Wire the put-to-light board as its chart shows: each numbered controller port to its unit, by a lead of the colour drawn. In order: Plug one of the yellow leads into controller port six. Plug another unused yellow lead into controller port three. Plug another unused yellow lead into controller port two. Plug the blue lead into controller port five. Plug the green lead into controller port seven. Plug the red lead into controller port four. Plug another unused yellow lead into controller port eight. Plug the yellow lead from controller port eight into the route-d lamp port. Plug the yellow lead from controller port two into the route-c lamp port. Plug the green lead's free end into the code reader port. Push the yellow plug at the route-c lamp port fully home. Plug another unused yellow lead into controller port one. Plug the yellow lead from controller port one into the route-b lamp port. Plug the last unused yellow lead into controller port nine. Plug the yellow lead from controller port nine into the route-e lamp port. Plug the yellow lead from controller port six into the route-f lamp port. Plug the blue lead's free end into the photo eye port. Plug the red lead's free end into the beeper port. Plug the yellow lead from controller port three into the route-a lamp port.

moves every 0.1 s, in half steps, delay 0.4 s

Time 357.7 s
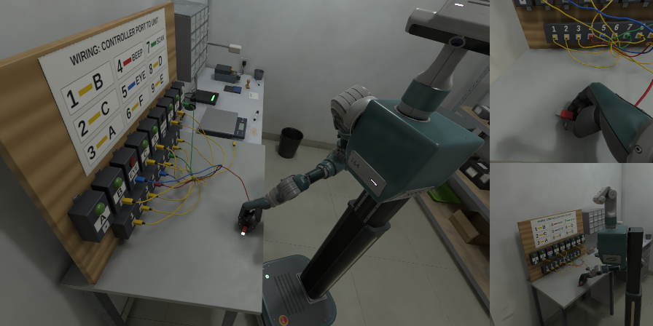C540 R529690379478580444406499535007t515530624i515561626m506544574r490540566l478540559e631638442

Rt501515496i502487495
Rm500500497r500500497l501501497
Rt501515496i502487496m500500497r500500497
R500492498t502514496m500500497r500500497l500500498
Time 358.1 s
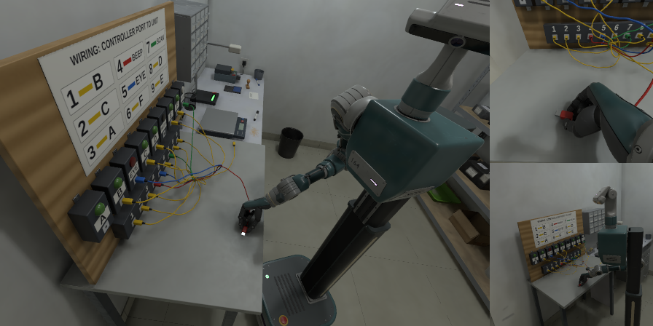C540 R529690379478580444406499535006t515530624i516558625m506544573r490541565l478540559e631638442

R500478498i502487495m500500497r500500497l500500498
R494462504500504500500m500500497r500500497l500500498
R485452515500508500500
R469446528500516500500m500500497r500501497l500501498
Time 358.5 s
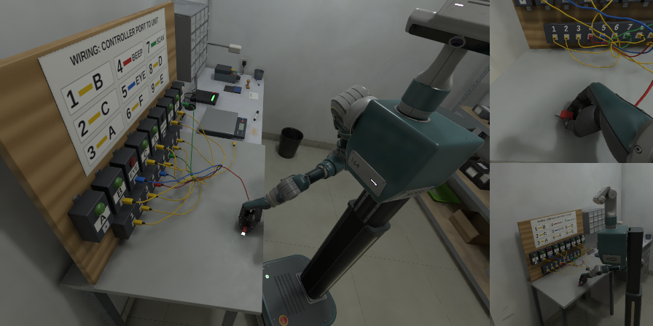C540 R529690379478580444406499535004t515532624i516558625m506544570r490541562l479540556e631638442

R454448542502526500500e483512491
R443452553502534498500m500500497l500501498e466518500
R437454557500536498500e458522496
R435452560500536500500m500501498r499501499l500501499e459526480
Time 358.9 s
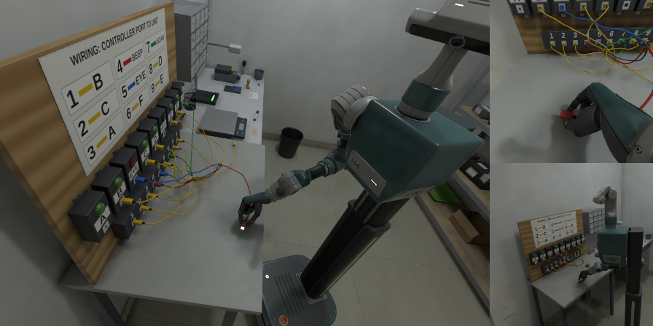C540 R526680382475580445408499540005t515532624i516558625m507544566r490541559l479541553e631638443

R439454557502536500500e453526478
R439454557502536498500e436524493
R437454557502536498500e427526492
R437452559502536500500e427528478
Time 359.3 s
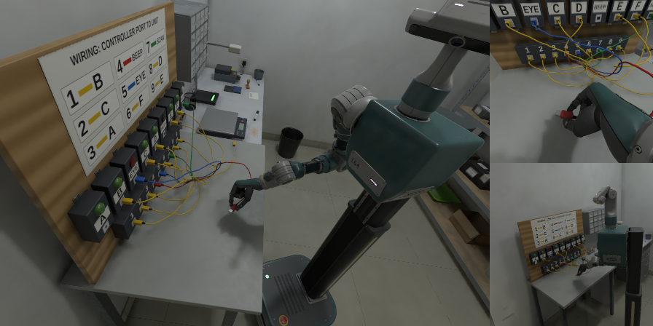C540 R513670394463580453421500561005t515532624i516558625m507544563r490541557l478542552e624642441

R439452557502536500500e424526468
R439452555502536500500e418522466
R437452555502536498500e410516467
R437452557502536498500e406512469
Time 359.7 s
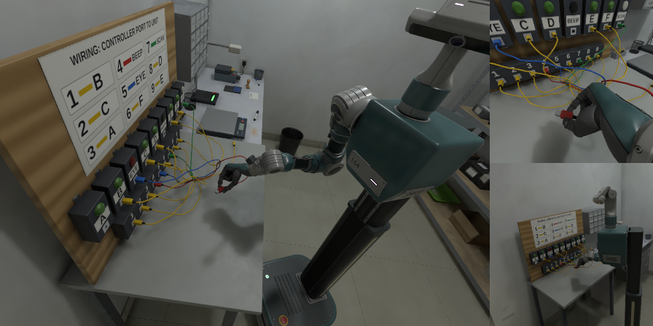C540 R499661406453581464439500579005t515532624i516558625m507545563r490542556l478542551e610647438

R437452557502536500500e402504471
R437452557502538500500t501514496i502486495r500501499e401498475
R437452557500538500500e397490479
R437452559500536500500e398486469
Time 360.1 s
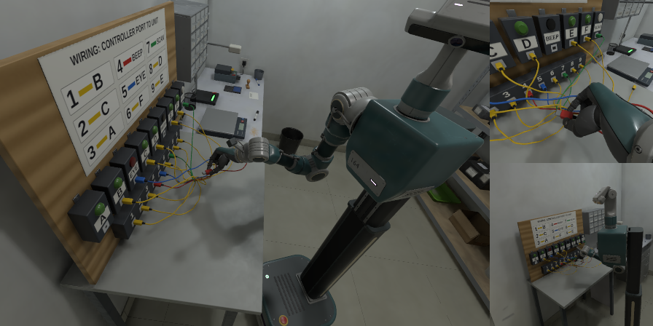C540 R488652417447581475458500591005t515532624i516558625m507545563r490542556l478542551e598650433

R437452559502536500500e400478469
R437458557502534498500
R437466555502534500500
R438480545502526500500
